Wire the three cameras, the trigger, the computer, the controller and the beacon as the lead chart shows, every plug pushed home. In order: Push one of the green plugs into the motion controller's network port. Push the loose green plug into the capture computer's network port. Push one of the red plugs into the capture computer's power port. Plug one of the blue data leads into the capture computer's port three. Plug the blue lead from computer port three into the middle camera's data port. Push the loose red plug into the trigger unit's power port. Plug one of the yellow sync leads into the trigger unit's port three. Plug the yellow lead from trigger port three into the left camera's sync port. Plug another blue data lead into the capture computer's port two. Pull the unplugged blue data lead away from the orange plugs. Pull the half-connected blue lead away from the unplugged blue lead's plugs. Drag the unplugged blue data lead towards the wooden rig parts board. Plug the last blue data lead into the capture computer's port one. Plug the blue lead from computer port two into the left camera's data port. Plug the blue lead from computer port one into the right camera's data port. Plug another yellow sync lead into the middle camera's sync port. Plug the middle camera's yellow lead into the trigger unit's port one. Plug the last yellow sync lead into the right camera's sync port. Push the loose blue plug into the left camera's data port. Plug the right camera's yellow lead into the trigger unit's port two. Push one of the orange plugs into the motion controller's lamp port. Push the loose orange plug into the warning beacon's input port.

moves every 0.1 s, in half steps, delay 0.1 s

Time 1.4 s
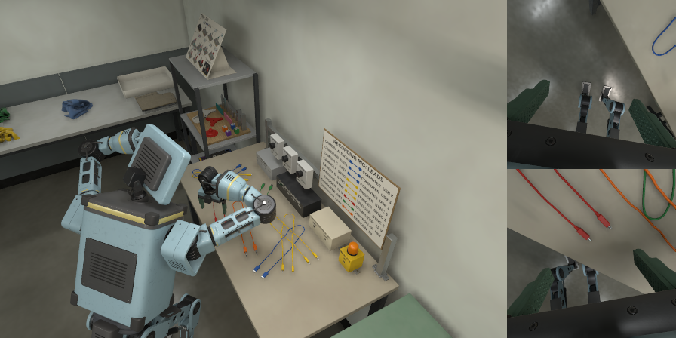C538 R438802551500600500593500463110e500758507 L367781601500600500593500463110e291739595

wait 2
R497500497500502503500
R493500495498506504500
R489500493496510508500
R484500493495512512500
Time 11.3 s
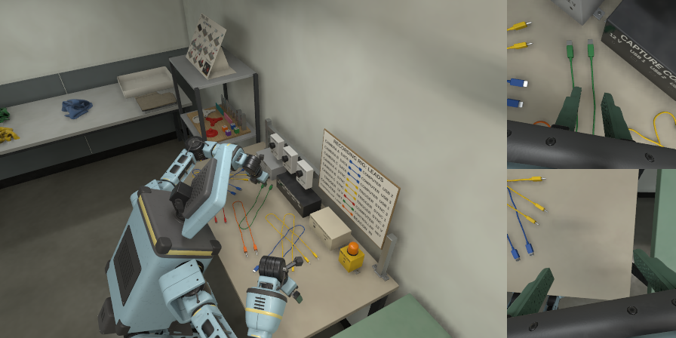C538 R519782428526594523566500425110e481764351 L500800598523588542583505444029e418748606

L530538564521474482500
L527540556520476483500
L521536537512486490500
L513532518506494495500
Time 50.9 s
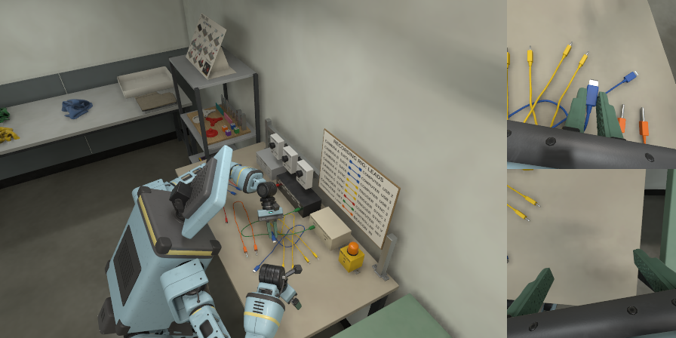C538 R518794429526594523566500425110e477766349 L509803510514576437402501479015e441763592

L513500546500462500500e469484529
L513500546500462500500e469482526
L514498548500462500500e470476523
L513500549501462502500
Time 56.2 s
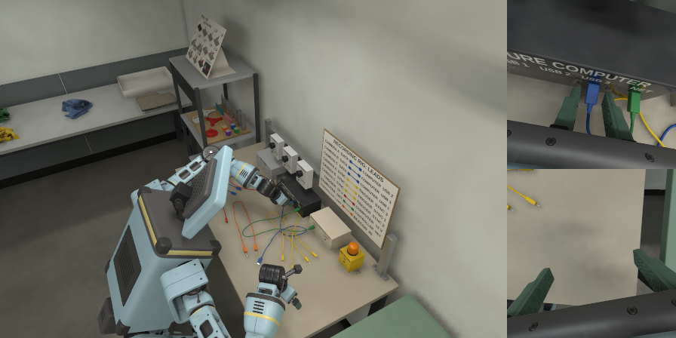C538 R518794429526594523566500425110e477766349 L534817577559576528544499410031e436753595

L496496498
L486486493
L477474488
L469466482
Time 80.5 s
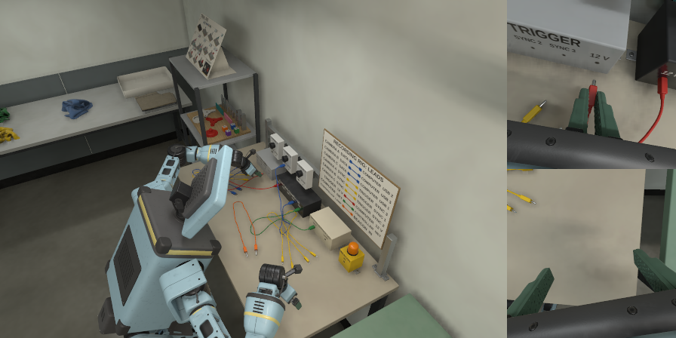C538 R518794429526594523566500425110e477766349 L498815634558576528544500410010e390765617

hold
hold
hold
hold
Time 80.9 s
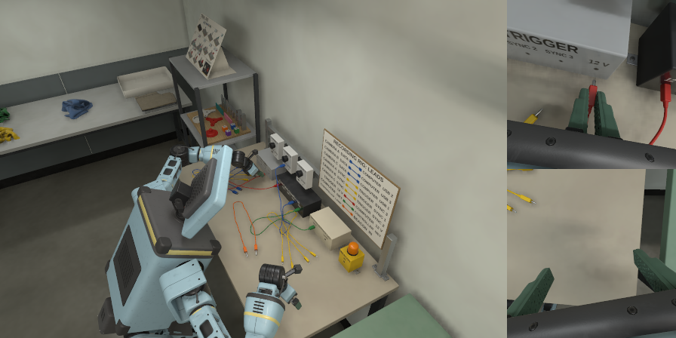C538 R518794429526594523566500425110e477766349 L499816634558576528544500410010e391765617

L511504504
L521508509
L522508510
L518502509
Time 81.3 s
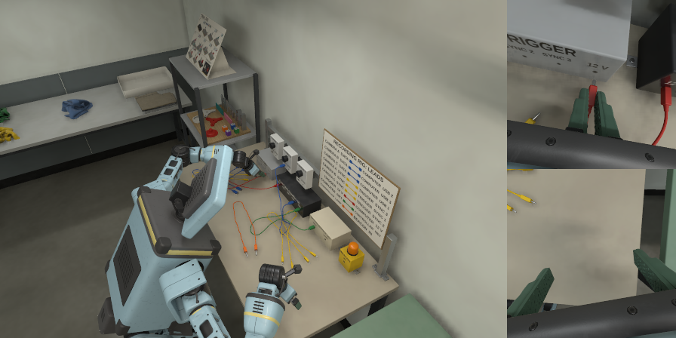C538 R518794429526594523566500425110e477766349 L502817635558576528544499410010e394766617

L518500509502500499500
L519502510
L523504512502500496500
L526506512503500495500
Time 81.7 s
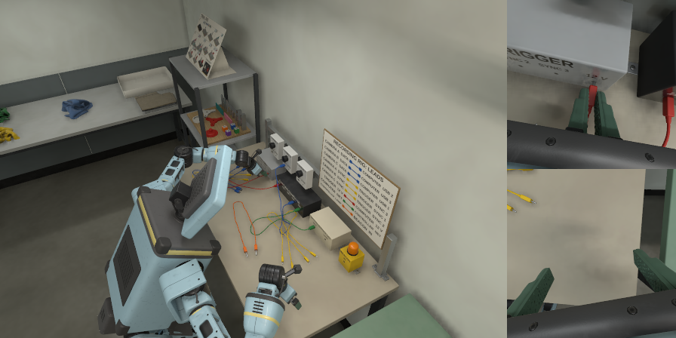C538 R518794429526594523566500425110e477766349 L505817637558576528544500410010e397766616

L523506512503500495500
hold
hold
L510504505
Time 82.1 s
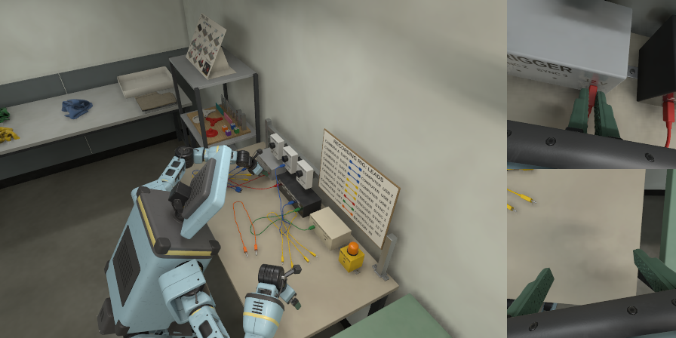C538 R518794429526594523566500425110e477766349 L506817637559575529544500410010e398767616

L504502502502500499500e500490500
L500500500500500500500e500488500
L499500498498500501500e500494500
L497498497e496502501
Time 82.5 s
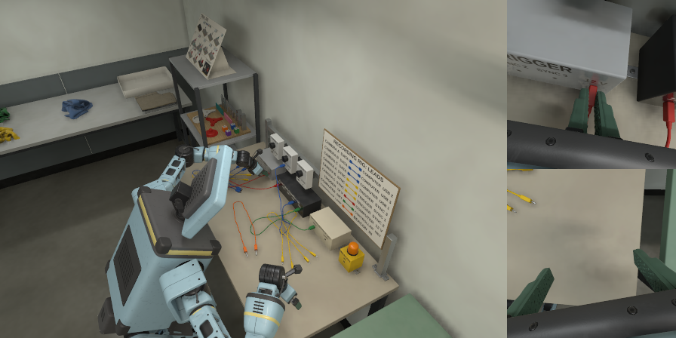C538 R518794429526594523566500425110e477766349 L506817637559576529544500410010e397765616

hold
hold
hold
L497500497500500500516
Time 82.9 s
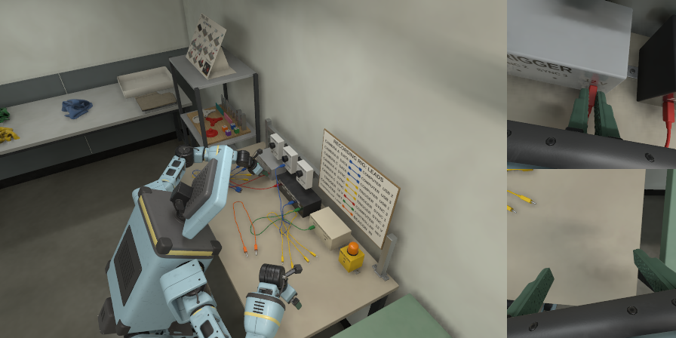C538 R518794429526594523566500425110e477766349 L506817637559576529544500410010e397766616

hold
hold
hold
L498498501
L492490496
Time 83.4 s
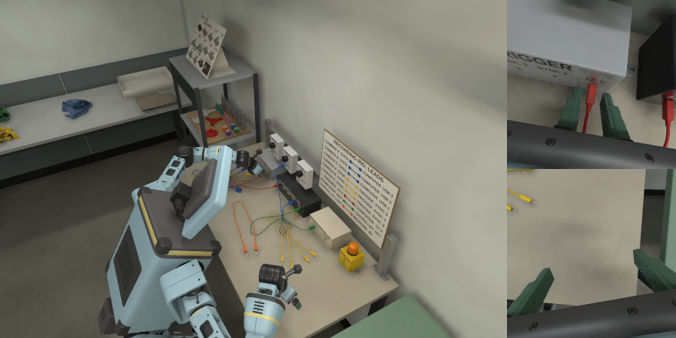C538 R518794429526594523566500425110e477766349 L505817637559576529544500410026e397766616

L482480491
L471472485
L467466483
L473472486
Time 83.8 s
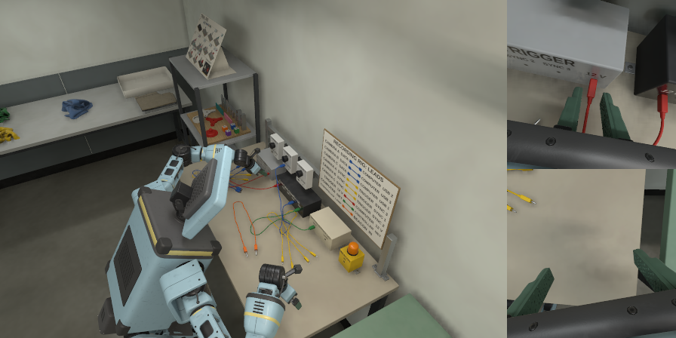C538 R518794429526594523566500425110e477766349 L501813635559576529544500410026e391764617

L482482491
L492492496
hold
hold
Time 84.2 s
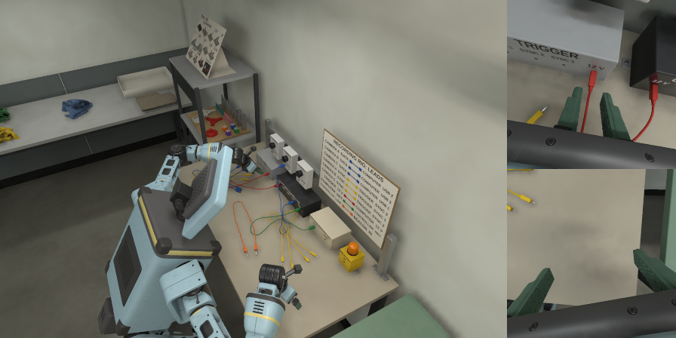C538 R518794429526594523566500425110e477766349 L497809633559576529544500410026e388763618

L492492499501506502500
L483486499501512502500
L471488503498522501500
L464496507498530501500
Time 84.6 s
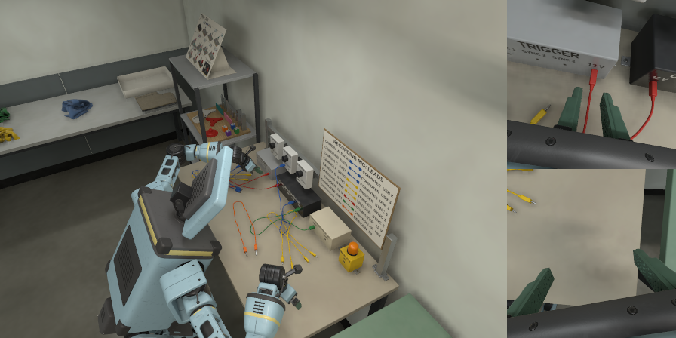C538 R518794429526594523566500425110e477766349 L495807633560576526539501408026e384763618

L460500508500534500500
L458502507500534500500
L458500507498534501500
L458500507498536501500
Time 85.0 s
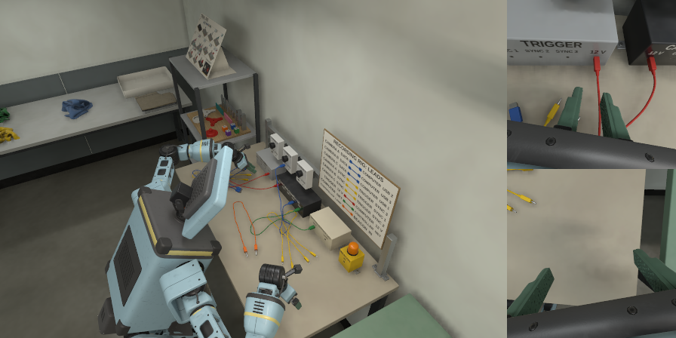C538 R518794429526594523566500425110e477766349 L486807635564576510515501401026e374766618

L457502508498536501500e466500497
L455504509500534500500
L451516507500528500500
L448532507501522502500
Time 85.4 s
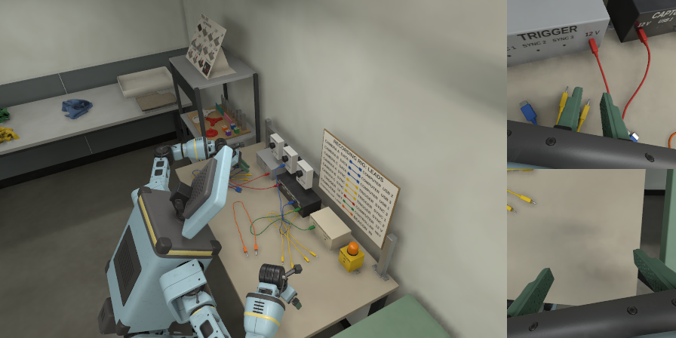C538 R518794429526594523566500425110e477766349 L477808636564576493490500401026e367766617

L460530508500514500500
L477518507500508500500
L491508502
hold
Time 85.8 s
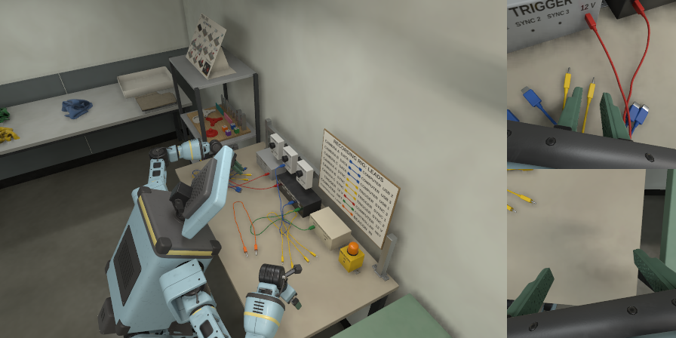C538 R518794429526594523566500425110e477766349 L470813638563577488480500402026e363768616

hold
L507518496500502500500
L516536494500504500500
L519544492
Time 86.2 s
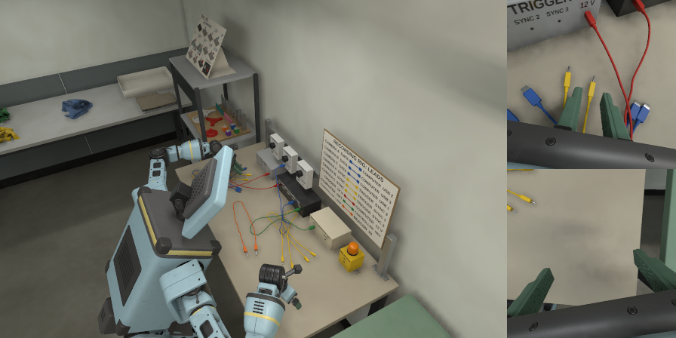C538 R518794429526594523566500425110e477766349 L471816637563577487479500402026e365769617

L518538493500504500500
L512532495
L510524497
L507522496
